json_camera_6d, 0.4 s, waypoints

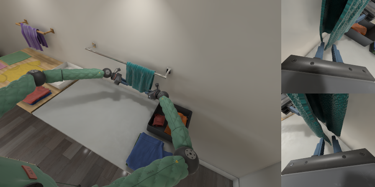R 63 -13 1189, -53 -18 83, 82 -35 45, 25. L -129 -98 1246, 82 40 41, 1 70 -71, 25. Base. Camera 1011, 9 -71 -70
{"right": {"position": [0.063, -0.013, 1.189], "rotation": [-0.208, -0.918, -0.337, 0.820, -0.351, 0.451], "gripper": 0.025}, "left": {"position": [-0.129, -0.098, 1.246], "rotation": [0.576, -0.585, -0.572, 0.010, 0.704, -0.710], "gripper": 0.025}, "base": [0.000, 0.000, 0.000]}

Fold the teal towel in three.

{"right": {"position": [0.059, -0.014, 1.195], "rotation": [-0.208, -0.918, -0.337, 0.821, -0.351, 0.450], "gripper": 0.025}, "left": {"position": [-0.122, -0.095, 1.249], "rotation": [0.574, -0.585, -0.572, 0.013, 0.706, -0.709], "gripper": 0.025}, "base": [0.000, 0.001, 0.001]}
